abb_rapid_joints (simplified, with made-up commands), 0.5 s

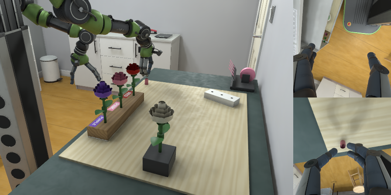R joints -46 24 54 18 -41 152, 470 215 914, 0 0 -100, -43 -90 0, 23, tips 0 -20 145, 12 20 146, -12 20 147. L joints -1 -39 108 0 -100 1, 141 221 868, 15 0 -99, -99 0 -15, 126, tips 0 75 145, 12 -74 147, -12 -74 147. Torso joints 831. Base. Camera 481 -948 1308, -1 91 -42, 100 1 0
T_ROB_R: MoveAbsJ [-46.0,24.3,53.6,18.0,-40.6,151.9], v10, fine, tool0;
T_ROB_R: g_MoveTo 23.3;
T_ROB_R: Set_thumb [0.0,-20.5,145.1];
T_ROB_R: Set_index [11.5,20.2,146.2];
T_ROB_R: Set_middle [-11.5,19.7,147.1];
T_ROB_L: MoveAbsJ [-0.7,-39.4,108.1,0.2,-100.0,0.7], v10, fine, tool0;
T_ROB_L: g_MoveTo 126.1;
T_ROB_L: Set_thumb [0.0,75.2,145.4];
T_ROB_L: Set_index [11.5,-74.1,146.5];
T_ROB_L: Set_middle [-11.5,-74.1,146.5];
Set_torso [830.9];
Set_base [0.0,0.0,0.0];

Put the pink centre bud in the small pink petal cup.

T_ROB_R: MoveAbsJ [-46.1,25.7,47.9,19.7,-36.6,149.7], v50, fine, tool0;
T_ROB_R: g_MoveTo 23.7;
T_ROB_R: Set_thumb [0.0,-21.0,145.0];
T_ROB_R: Set_index [11.5,20.3,146.1];
T_ROB_R: Set_middle [-11.5,19.6,147.2];
Set_base [0.0,-0.1,0.0];
